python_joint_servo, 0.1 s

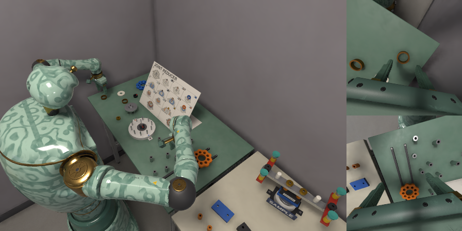R joints 107 54 -101 112 -118 102 -154, 446 -251 163, 0 0 -100, 0 100 0, 110. L joints 60 87 -69 93 113 -89 -132, 385 549 60, 0 0 -100, -27 96 0, 60. Torso joints 337. Base. Camera 85 -696 1002, 42 57 -71, 81 -59 0
right.servo_j([1.862, 0.945, -1.771, 1.961, -2.054, 1.780, -2.692])
right.gripper.move(0.110)
left.servo_j([1.052, 1.510, -1.207, 1.625, 1.971, -1.545, -2.298])
left.gripper.move(0.060)
torso.move(0.337)
base.move(0.000, 0.000, 0.000)

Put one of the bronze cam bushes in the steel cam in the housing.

left.servo_j([1.046, 1.507, -1.211, 1.626, 1.960, -1.533, -2.296])
